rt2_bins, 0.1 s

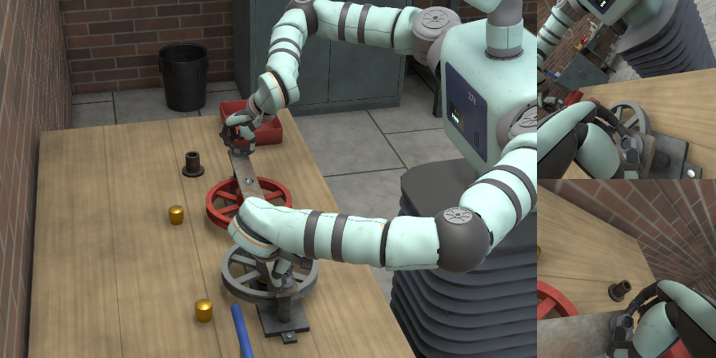R 516 -220 100, 0 0 -100, 64 -76 0, 11, tips 15 24 90, 15 55 92, 6 38 52. L 517 224 100, 0 0 -100, 52 86 0, 11, tips 14 -23 90, 15 -55 92, 6 -38 53. Base. Camera 768 1246 970, -18 -83 -53, -98 21 0

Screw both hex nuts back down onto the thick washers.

0 128 128 127 128 129 161 205 128 128 128 128 130 128 128 127 131 128 128 127 128 128 162 205 129 129 128 128 126 127 128 129 131 128 128 128
